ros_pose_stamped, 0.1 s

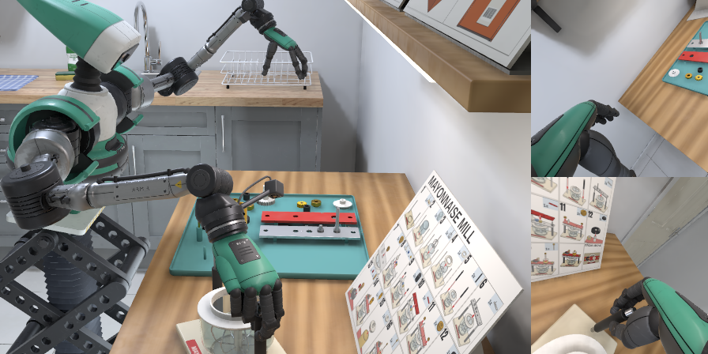R 528 -681 128, 3 -3 -100, 58 -81 4, 8, tips 15 35 124, 24 57 125, 5 59 125, -10 43 56, -22 42 51. L 529 394 293, 0 1 -100, -94 34 1, 96, tips 15 12 123, 21 -106 124, 4 -106 125, -13 -107 122, -28 -104 102. Base. Camera 575 -1439 640, -5 94 -35, 100 5 0
right_pose: {position: {x: 0.5282, y: -0.6810, z: 0.1283}, orientation: {x: 0.952, y: 0.304, z: 0.012, w: 0.017}}
right_gripper: {position: 0.0078}
right_thumb: {thumb_x: 0.0149, thumb_y: 0.0349, thumb_z: 0.1239}
right_index: {index_x: 0.0238, index_y: 0.0570, index_z: 0.1253}
right_middle: {middle_x: 0.0053, middle_y: 0.0585, middle_z: 0.1249}
right_ring: {ring_x: -0.0101, ring_y: 0.0433, ring_z: 0.0558}
right_little: {little_x: -0.0217, little_y: 0.0418, little_z: 0.0506}
left_pose: {position: {x: 0.5292, y: 0.3944, z: 0.2933}, orientation: {x: -0.574, y: 0.819, z: 0.004, w: 0.001}}
left_gripper: {position: 0.0960}
left_thumb: {thumb_x: 0.0151, thumb_y: 0.0120, thumb_z: 0.1231}
left_index: {index_x: 0.0211, index_y: -0.1057, index_z: 0.1242}
left_middle: {middle_x: 0.0040, middle_y: -0.1062, middle_z: 0.1253}
left_ring: {ring_x: -0.0125, ring_y: -0.1069, ring_z: 0.1215}
left_little: {little_x: -0.0281, little_y: -0.1044, little_z: 0.1022}
base: {forward: 0.0000, left: 0.0000, turn_left: 0.000}

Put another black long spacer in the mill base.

right_pose: {position: {x: 0.5277, y: -0.6805, z: 0.1150}, orientation: {x: 0.952, y: 0.304, z: 0.013, w: 0.017}}
right_gripper: {position: 0.0000}
right_thumb: {thumb_x: 0.0159, thumb_y: 0.0482, thumb_z: 0.1193}
right_index: {index_x: 0.0223, index_y: 0.0498, index_z: 0.1229}
right_middle: {middle_x: 0.0054, middle_y: 0.0525, middle_z: 0.1223}
right_ring: {ring_x: -0.0102, ring_y: 0.0435, ring_z: 0.0556}
right_little: {little_x: -0.0209, little_y: 0.0410, little_z: 0.0511}
left_pose: {position: {x: 0.5290, y: 0.3948, z: 0.2930}, orientation: {x: -0.574, y: 0.819, z: 0.004, w: 0.001}}
